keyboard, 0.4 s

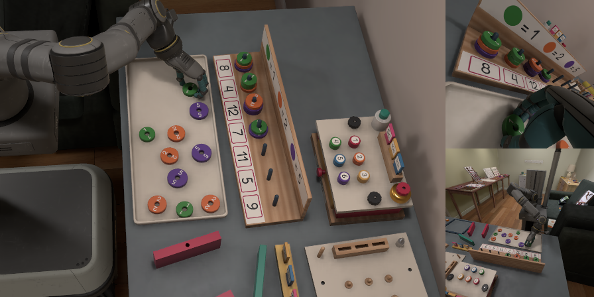R -2 1208 881, 0 100 0, 85 0 -53, 32, tips 13 17 105, 18 61 105, 3 62 105. Base. Camera 1226, 5 86 51, 100 -6 0

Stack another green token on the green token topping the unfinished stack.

> d3 r19 s1 x18 thumb 1 8 -2 index 0 -7 -1 middle 0 -6 -1
